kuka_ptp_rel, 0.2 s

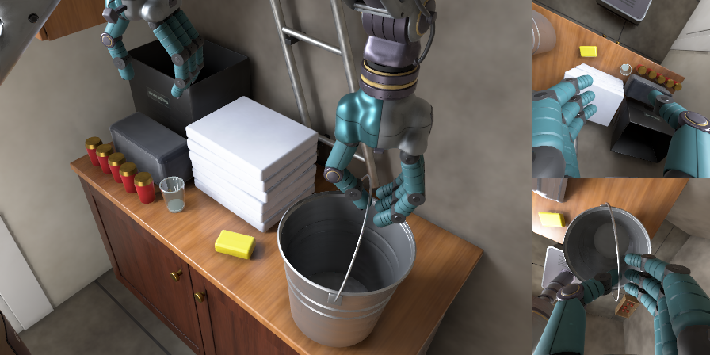R joints -5 38 -18 90 -15 50 64, 737 -345 371, 1 -5 -100, 45 -89 5, 5, tips 0 -13 225, 37 20 231, 0 20 231, -37 20 231. L joints 7 30 16 98 -32 60 -42, 684 208 457, 0 0 -100, -40 92 0, 118, tips 0 75 232, 37 -72 235, 0 -72 235, -37 -72 235. Torso joints 223. Camera 171 -588 934, 56 50 -66, 66 -75 0

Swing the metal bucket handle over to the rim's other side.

R: PTP_REL {A1 3.72, A2 2.02, A3 1.31, A4 -4.21, A5 2.08, A6 2.14, A7 -3.96}
R: GRIP(0.0)
R: SET_thumb({thumb_x 0.0, thumb_y 2.3, thumb_z 0.1})
R: SET_index({index_x 0.0, index_y -1.3, index_z 0.0})
R: SET_middle({middle_x 0.0, middle_y -2.7, middle_z 0.0})
R: SET_ring({ring_x 0.0, ring_y -2.7, ring_z 0.0})
L: GRIP(118.7)
